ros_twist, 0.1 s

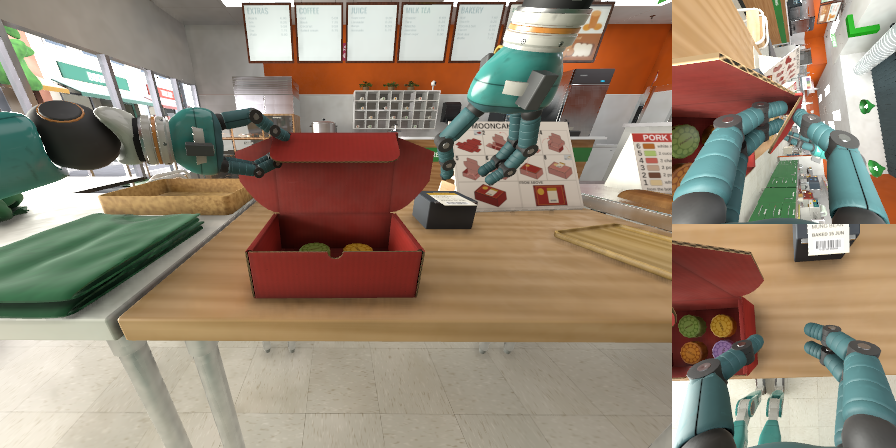R 541 -200 177, 41 1 -91, 0 -100 -1, 45, tips 0 -32 145, 12 30 147, -12 31 147. L 597 97 208, 54 -84 -7, -13 -16 98, 6, tips 0 18 149, 12 -4 143, -12 -5 145. Base. Head 0 22. Camera 199 0 228, 93 0 -37, 0 -100 0

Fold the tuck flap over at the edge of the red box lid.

right_twist: {linear: {x: 0.000, y: 0.000, z: 0.000}, angular: {x: 0.00, y: 0.00, z: 0.00}}
right_gripper: {position: 0.045}
right_thumb: {thumb_x: 0.000, thumb_y: 0.000, thumb_z: 0.000}
right_index: {index_x: 0.000, index_y: 0.000, index_z: 0.000}
right_middle: {middle_x: 0.000, middle_y: 0.000, middle_z: 0.000}
left_twist: {linear: {x: -0.022, y: 0.010, z: 0.029}, angular: {x: -0.06, y: 0.45, z: 0.17}}
left_gripper: {position: 0.001}
left_thumb: {thumb_x: 0.000, thumb_y: 0.080, thumb_z: 0.025}
left_index: {index_x: 0.000, index_y: 0.008, index_z: -0.010}
left_middle: {middle_x: 0.000, middle_y: -0.029, middle_z: 0.014}
cmd_vel: {linear: {x: 0.000, y: 0.000}, angular: {z: 0.00}}
head: {pan: 0.00, tilt: 0.00}
